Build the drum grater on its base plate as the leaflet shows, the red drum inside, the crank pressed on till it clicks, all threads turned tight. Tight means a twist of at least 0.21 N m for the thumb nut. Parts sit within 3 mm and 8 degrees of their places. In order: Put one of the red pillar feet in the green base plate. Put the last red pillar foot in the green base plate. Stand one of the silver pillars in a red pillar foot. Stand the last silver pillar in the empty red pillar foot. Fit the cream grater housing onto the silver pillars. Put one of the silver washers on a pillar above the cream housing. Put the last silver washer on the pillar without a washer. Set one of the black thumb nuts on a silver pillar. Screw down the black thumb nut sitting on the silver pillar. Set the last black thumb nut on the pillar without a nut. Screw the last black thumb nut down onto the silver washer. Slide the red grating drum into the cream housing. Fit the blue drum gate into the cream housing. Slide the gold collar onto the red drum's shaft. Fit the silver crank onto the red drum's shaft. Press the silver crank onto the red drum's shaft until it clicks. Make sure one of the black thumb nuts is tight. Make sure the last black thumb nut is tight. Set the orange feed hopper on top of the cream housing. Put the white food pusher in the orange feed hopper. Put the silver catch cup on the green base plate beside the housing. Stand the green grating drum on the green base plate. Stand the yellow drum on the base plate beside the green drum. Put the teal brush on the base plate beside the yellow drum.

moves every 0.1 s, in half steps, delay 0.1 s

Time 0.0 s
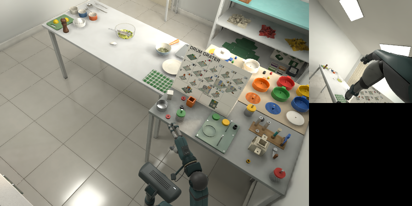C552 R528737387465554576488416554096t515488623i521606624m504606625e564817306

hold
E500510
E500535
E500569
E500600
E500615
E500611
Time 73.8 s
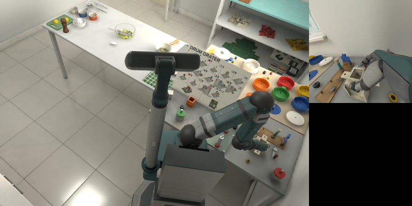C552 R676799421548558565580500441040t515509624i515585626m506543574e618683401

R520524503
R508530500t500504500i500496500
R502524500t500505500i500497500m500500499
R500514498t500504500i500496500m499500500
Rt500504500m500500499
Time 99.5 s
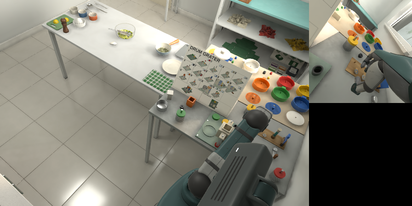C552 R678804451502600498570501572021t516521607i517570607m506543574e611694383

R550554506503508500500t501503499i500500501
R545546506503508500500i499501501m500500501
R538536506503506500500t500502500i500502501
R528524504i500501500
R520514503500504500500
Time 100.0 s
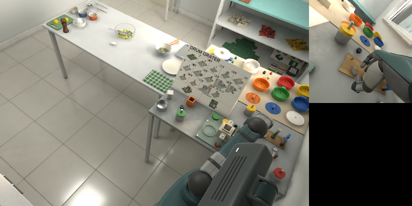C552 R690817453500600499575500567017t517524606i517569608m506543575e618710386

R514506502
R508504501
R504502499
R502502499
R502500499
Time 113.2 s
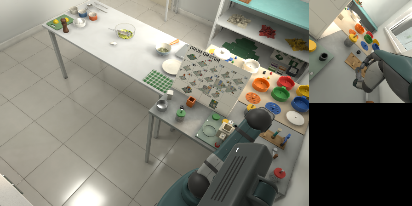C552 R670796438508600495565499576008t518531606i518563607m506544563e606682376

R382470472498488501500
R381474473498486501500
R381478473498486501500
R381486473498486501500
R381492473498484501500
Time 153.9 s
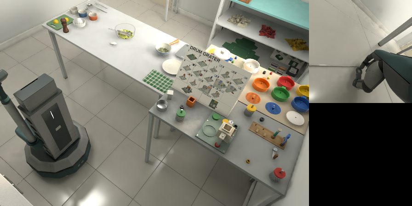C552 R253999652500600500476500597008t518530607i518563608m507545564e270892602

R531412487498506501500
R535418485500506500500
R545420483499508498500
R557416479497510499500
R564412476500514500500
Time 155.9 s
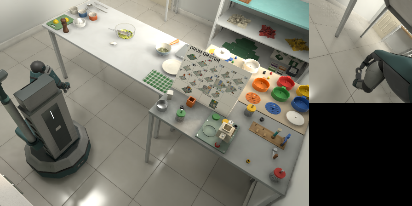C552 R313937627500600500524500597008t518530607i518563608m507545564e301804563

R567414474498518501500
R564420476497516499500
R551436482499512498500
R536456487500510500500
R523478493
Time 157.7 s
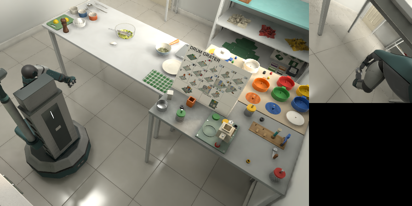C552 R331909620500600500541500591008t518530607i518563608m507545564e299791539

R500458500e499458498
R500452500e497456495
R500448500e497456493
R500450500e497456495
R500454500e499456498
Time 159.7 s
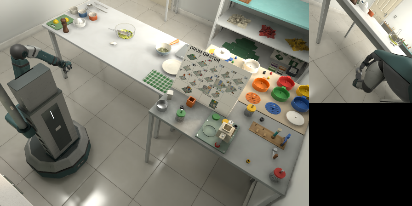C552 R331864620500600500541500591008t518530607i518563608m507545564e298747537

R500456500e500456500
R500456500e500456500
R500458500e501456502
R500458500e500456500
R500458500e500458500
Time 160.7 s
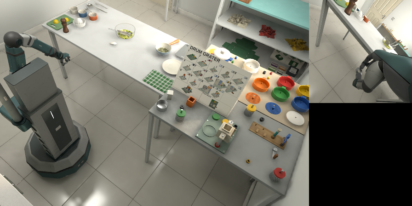C552 R331841620500600500541500591008t518530607i518563608m507545564e298724537

R500460500e501456502
R500456500e500456500
R500456500e500456500
R500456500e500456500
R500456500t499505497m500500499e500456500
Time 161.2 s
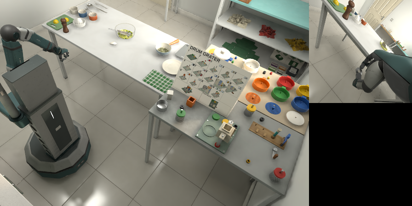C552 R331830620500600500541500591008t518530607i518563608m507545564e298713538

R500454500e499456498
R500456500e500456500
R500458500e501456502
R500462500e503458505
R500468500e504460509
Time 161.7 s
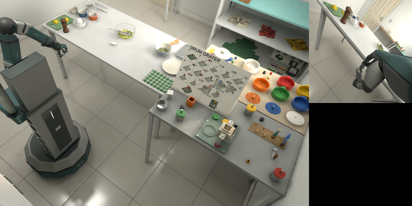C552 R331819620500600500541500591008t518530607i518563608m507545563e298702538

R500476500e503468507
R500482500e502478504
R500488500e500488500
hold
hold
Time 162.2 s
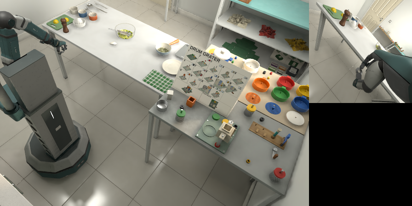C552 R331813620500600500541500591008t518530607i518563608m507545563e299694539

hold
R500494500
R500486500e499488498
R500474500e500474500
R500462500e500462500
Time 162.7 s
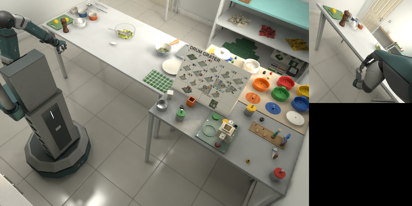C552 R331811620500600500541500591008t518530607i518563608m507545563e299693539

R500452500e497456495
R500444500e496454491
R500448500e497454495
R500456500e500456500
R500460500e501458502
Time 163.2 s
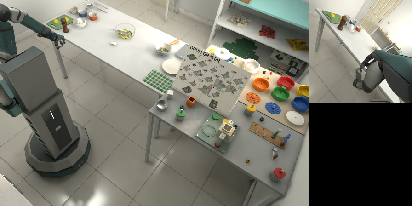C552 R331798620500600500541500591008t518530607i518563608m507545563e298682537

R500458500e500458500
R500456500e499458498
R500458500e500458500
R500460500e501458502
R500456500e500456500
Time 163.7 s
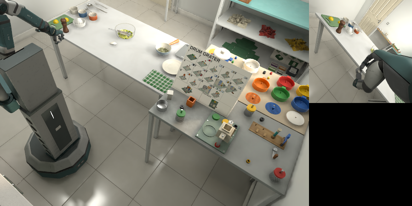C552 R331788620500600500541500591008t518530607i518563608m507545563e298671538

R500454500e499456498
R500456500e500456500
R500460500e501456502
R500460500e501456502
R500464500e503458505
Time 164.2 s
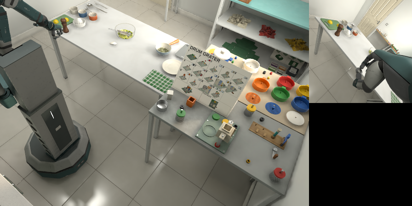C552 R331776620500600500541500591008t518530607i518563608m507545563e298660538

R500474500e504464509
R500486500e503480507
hold
hold
hold
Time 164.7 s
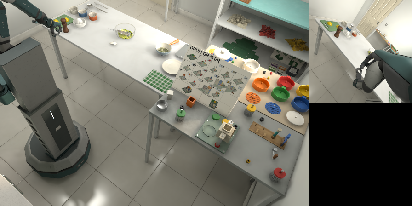C552 R331772620500600500541500591008t518530607i518563608m507545563e299653539

B498500500
B495500500
B490500500
B484500500
B479500500
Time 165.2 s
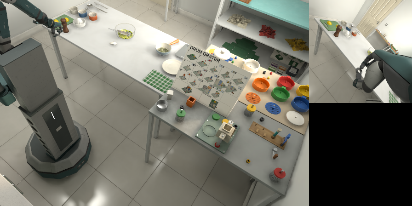C552 R334772619500600500541500591008t518530607i518563608m507545563e300653538

B474500500
B470500500
B466500500
R502500499 B461500499
B457500499
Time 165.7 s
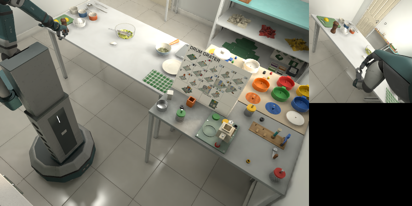C552 R346772610500600500541500591008t518530607i518563608m507545563e312653530

B453500500
B449500500
B445500500
B442500499
B438500499
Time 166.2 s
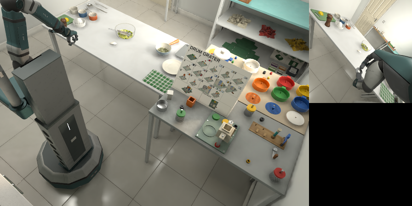C552 R368772595500600500541500591008t518530607i518563608m507545563e333653516

B435500499
B433500500
B431500500
B428500500
B426500499
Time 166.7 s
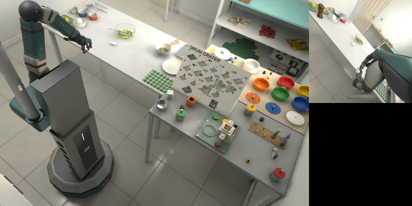C552 R397772575500600500541500591008t518530607i518563608m507545563e361653497

B425500499
B423500499
B422500500
B422500500
B422500500
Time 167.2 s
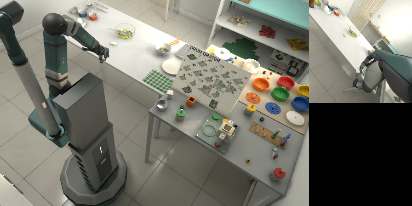C552 R430772553500600500542500591008t518530607i518563608m507545563e393653474

B422500499
B422500499
B422500499
B423500500
B424500500
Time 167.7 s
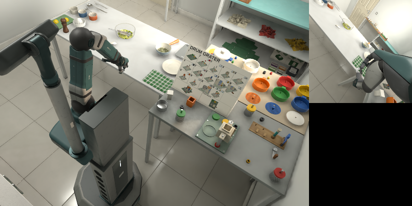C552 R464772529500600500542500591008t518530607i518563608m507545563e427653451

B427500500
B428500499
B430500499
B432500499
B435500500
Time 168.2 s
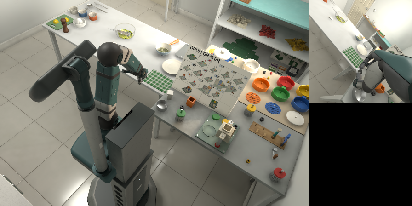C552 R495772508500600500542500591008t518530607i518563608m507545563e458653429

B438500500
B441500500
B444500500
B448500500
B452500499
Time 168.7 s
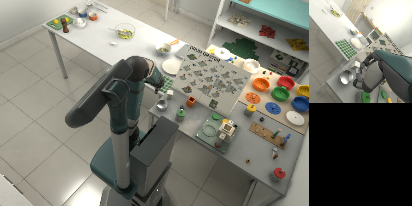C552 R520772490500600500542500591008t517530607i518563608m507545563e485653411

B456500499
B461500500
B465500500
B469500500
B474500500
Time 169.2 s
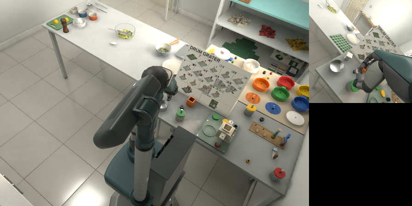C552 R538772478500600500542500591008t517530607i518563608m507545563e503653398

B479500500
B483500500
B488500500
B493500500
B496500499
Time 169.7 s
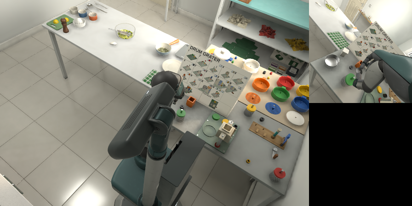C552 R546772472500600500542500591008t517530607i518563608m507545563e512653392

B490500495
B478500489
B464501483
B452501477
B444501474
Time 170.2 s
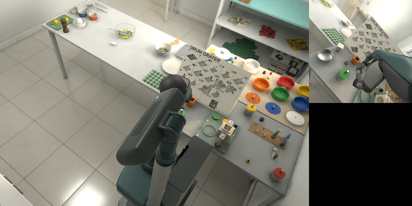C552 R559772465500600500545500589008t517530607i518563608m507545563e520653387

B438502471
B435502469
B434502470
B438502473
B444501474
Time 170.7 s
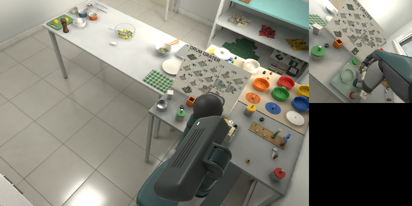C552 R595772439500600500555500584008t517530607i518563608m507545563e547653367

R498500501 B454501479
B465501484
R498500501 B478500489
hold
hold
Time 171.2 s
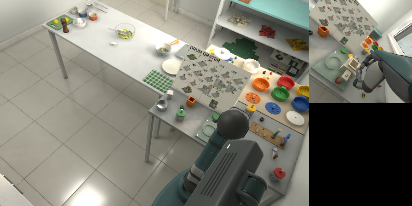C552 R615772423500600500560500580008t517530607i518563608m507545563e565653351

hold
hold
hold
hold
hold
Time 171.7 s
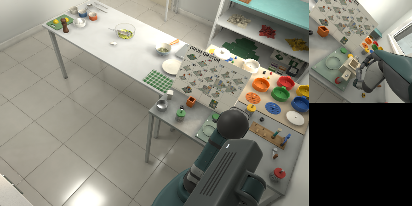C552 R614772423500600500560500580008t517530607i518563608m507545563e565653351

R505526506
R510554510
R514578514500502500500
R513584513
R508568507
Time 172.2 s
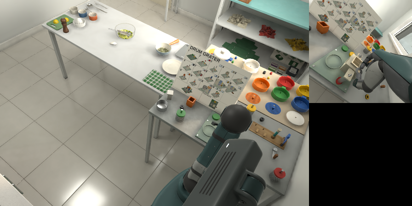C552 R616784425500600500560500580008t517530607i518563608m507545563e571656359

R503542500
R500520500
R500510500
hold
hold
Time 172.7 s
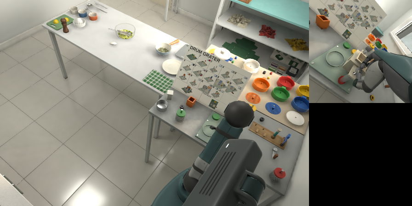C552 R617792426500600500560500580008t517530607i518563608m507545563e578662368

hold
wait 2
R500502500501502502500
R499506498t501505498
R499508498
R500508500
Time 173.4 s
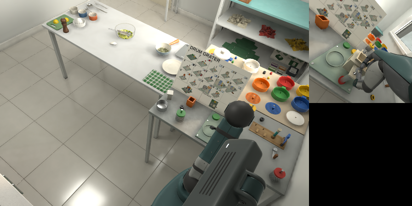C552 R617793426499600500561500579008t518530607i518563608m507545563e578662368

R500508500
R500508500
R500506500
hold
hold
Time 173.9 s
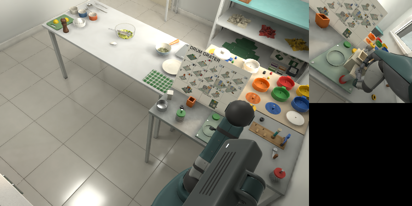C552 R617795426499600500561500579008t518530607i518563608m507545563e579663370

hold
R500502500505500496500
R499504498511500491500
R499506498513500490500
R499504498513500490500t500504498i501495498
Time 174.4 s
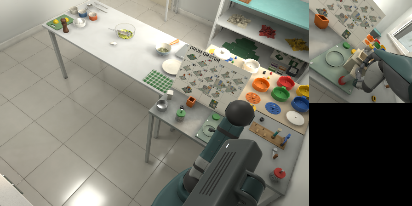C552 R617795426503600505561494579008t518530607i518563608m507545563e580663370

R499504498508500494500t500501499i500498499
R500502500t500499500i500501500
Rt500496500i500503500
Rt500494501i500506500
Rt499496500i499505500m500499503
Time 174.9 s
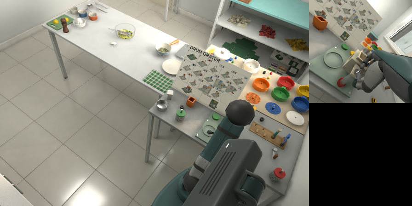C552 R617796426507599510560488579011t518528607i518564608m507545563e581664372

Rm500499506
hold
Rm500500505
hold
Ri500501500
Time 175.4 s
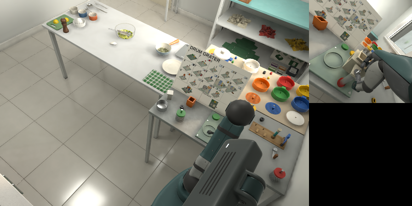C552 R617796426507599510560488579015t517525607i517568608m507544569e581664371

hold
hold
R503480500
R508460504501502502500
R527450515505510503500m500500502
R551454529511516504500m500500503
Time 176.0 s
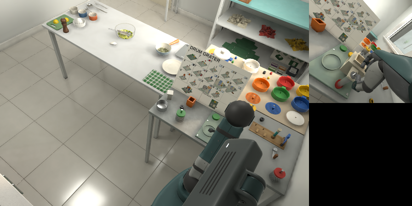C552 R618791427506599510562488578016t517525607i517569608m507544570e579662368

R579468545515522506500
R595482553516526508500m500500502
R602498555519528508500
R603510557522528508500
R600526556522526508500
